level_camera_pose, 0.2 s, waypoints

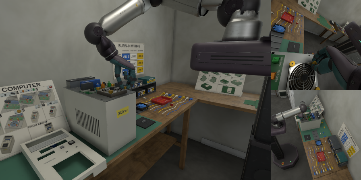R -45 149 620, -1 100 0, 94 1 34, 8, tips 16 35 124, 24 57 125, 6 58 125, -10 41 61, -21 40 55. Base. Camera 422, 0 26 97, 100 0 0
R489537405499600500594501534008t500500500i500500500m500500500r500500500l500500500 B500500500

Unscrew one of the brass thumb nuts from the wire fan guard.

R489537405500600501550499587000t500514495i499494498m500494497r500501497l500500499
